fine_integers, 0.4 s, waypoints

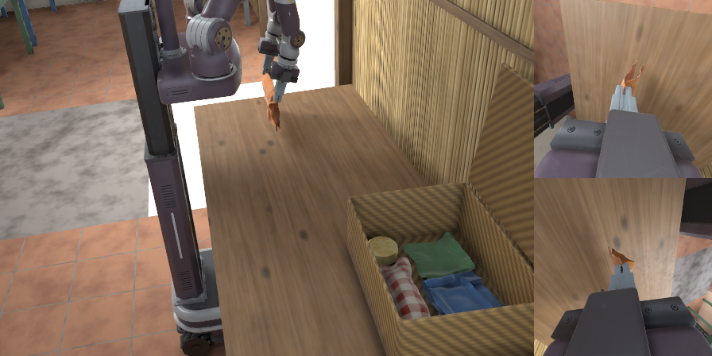R 275 65 177, -31 0 -95, -95 -1 31, 2. L 270 320 177, -31 -1 -95, 95 0 -31, 3. Base. Camera 32 -1723 1011, 8 83 -54, 99 -15 -8
27489,6461,17658,20645,-20429,-3289,226,27041,31971,17692,-20512,-20562,3379,320,0,0,0

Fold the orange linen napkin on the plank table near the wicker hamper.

27498,6116,17650,20658,-20428,-3320,0,27097,31666,17805,-20443,-20516,3344,560,2,-7403,0
